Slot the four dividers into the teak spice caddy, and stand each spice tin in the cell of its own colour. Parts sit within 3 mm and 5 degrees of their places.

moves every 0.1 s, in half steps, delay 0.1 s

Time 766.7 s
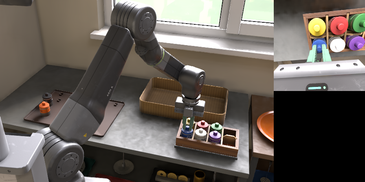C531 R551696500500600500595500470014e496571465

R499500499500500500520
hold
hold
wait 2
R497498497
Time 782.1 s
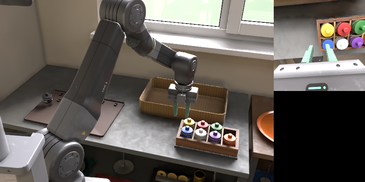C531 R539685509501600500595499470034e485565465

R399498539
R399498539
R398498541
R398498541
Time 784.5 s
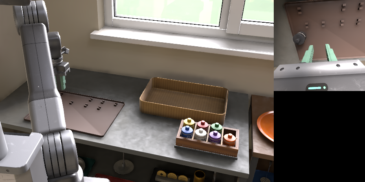C531 R407686566501600500595499470034e417577487

R416524533
R445530522
R473532511
R493520502
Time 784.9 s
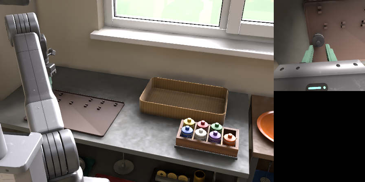C531 R391693573501600500595499470034e407589493

hold
hold
R501498499
R503500500
R503510500
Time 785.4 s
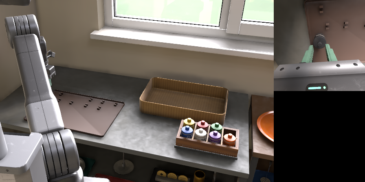C531 R391694573501600500595500470034e407590493

R504520501
R504524501
R504522498
R503514497
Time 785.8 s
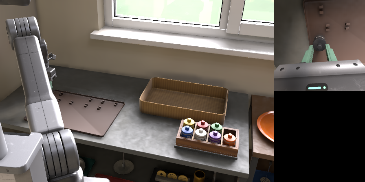C531 R391699573501600500595500470034e406593495

hold
hold
R500496497500500500466
hold
R501498499
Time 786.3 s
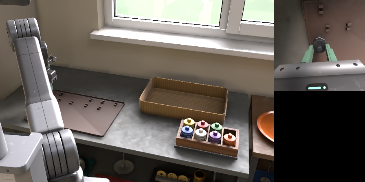C531 R391700573501600500595500470034e406593495

hold
hold
hold
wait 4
R506498497
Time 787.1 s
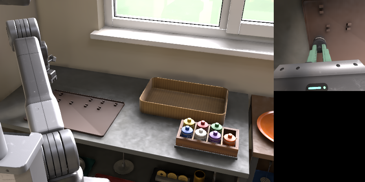C531 R391700573500600500595500470014e406593495

hold
R504500498
hold
hold
R501480499
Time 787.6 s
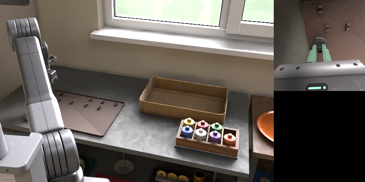C531 R392700573500600500595500470014e406593495

R503458497
R507428496
R514410494
R535406486
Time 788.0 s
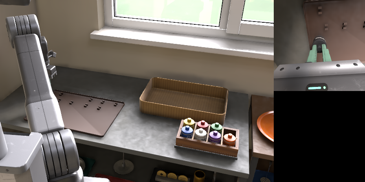C531 R393689573501600500595500470014e409585491

R557414477
R579434470
R593458467
R601478464
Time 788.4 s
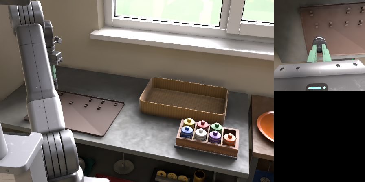C531 R404673569500600501595500470014e416575485

R604490464
R604494464
R602496462500500500500
R604498461
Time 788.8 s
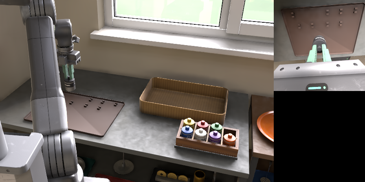C531 R427671561500600500595500470014e427567480

R605498462
R604498464
R602498462
R602498462
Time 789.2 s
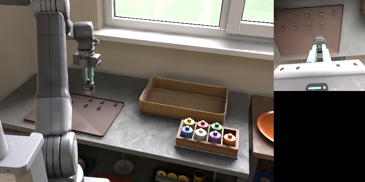C531 R452671552500600500595500470014e441561474

R604498464
R602498462
R602498462
R602498462
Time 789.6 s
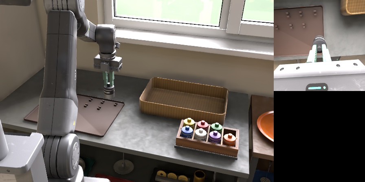C531 R475671543500600500595500470014e452558471

R602498462
R602498462
R602498465
R602498465
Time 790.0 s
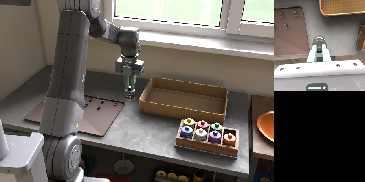C531 R499671535500600500595500470014e463559469

R602498462
R601498461
R601498464
R601498464
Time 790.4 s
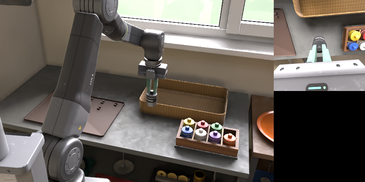C531 R519671528500600500595500470014e471560467

R601498464
R600498462
R601498464
R601498464
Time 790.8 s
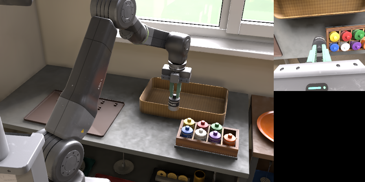C531 R545671519500600500595500470014e487565465

R601498464
R600498462
R600498462
R601500464
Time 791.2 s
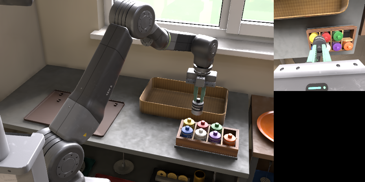C531 R565671512500600500595500470014e497571464

R601504464
R595512464
R586520468
R556526479
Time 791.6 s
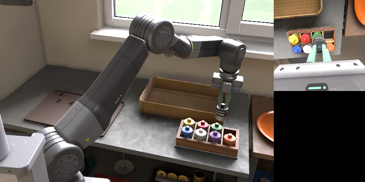C531 R590673503500600500595500470014e514585462

R528528488
R508516494
R500504497
hold
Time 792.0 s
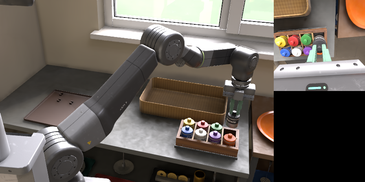C531 R596678501500600500595500470014e517589462

hold
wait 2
R494498497
R493496499
hold
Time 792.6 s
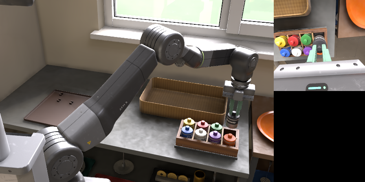C531 R595678501500600500595500470014e517589462

hold
R499498499
hold
R500506497
R498518496
R498530496
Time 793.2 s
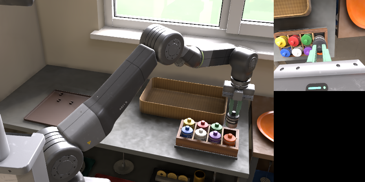C531 R596679501500600500595500470014e517589462

R499538499
R499538499
R497532497
R497530497
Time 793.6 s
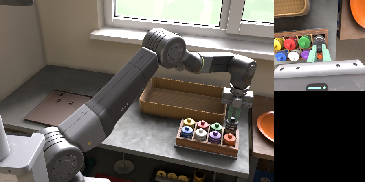C531 R596687501500600500595500470014e518592463

R499532499
R499530499
R499522499
R497512497
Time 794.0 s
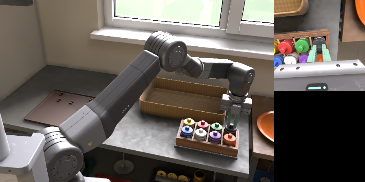C531 R596694500500600500595500470014e520595464

hold
hold
R497502500500500500520
hold
hold
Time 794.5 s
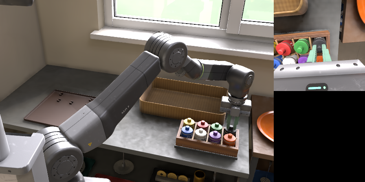C531 R596696500500600500595500470014e520596465

hold
hold
hold
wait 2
R499484499
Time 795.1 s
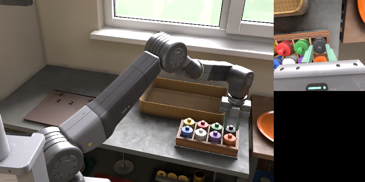C531 R596696501500600500595500470034e520596465

R497466497500500500540
R496444496500500500540
R491430492500500500540
R476426482500500500540
